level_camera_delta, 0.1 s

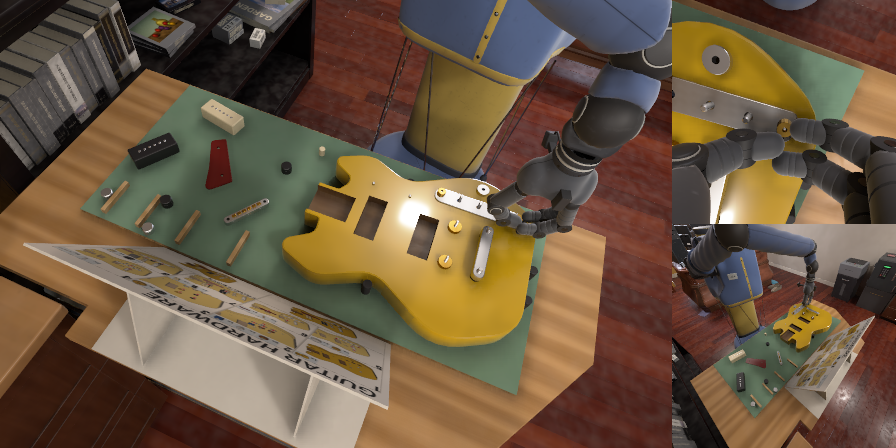R 372 653 416, -1 100 1, 99 1 -13, 0, tips 0 -11 159, 15 14 161, -15 0 156. Base. Camera 716, 6 85 52, 100 -8 0

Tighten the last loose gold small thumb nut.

R501501503500499500500t500499500i500499500m500501500 B500500500
